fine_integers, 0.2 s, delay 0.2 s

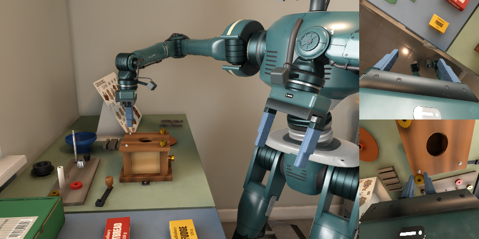R 329 -477 161, 0 0 -100, 64 77 0, 23. L 351 93 232, 30 -11 -95, -34 -94 0, 102. Base. Camera 845 333 444, -66 -70 -28, -73 68 0
32903,-47698,16096,10606,29565,-76,2332,35087,9255,23182,30028,-5328,4846,10161,0,0,0

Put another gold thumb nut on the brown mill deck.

32914,-47684,13797,10658,29553,-84,1520,35082,9256,23182,30029,-5329,4847,10161,-6,-4,0
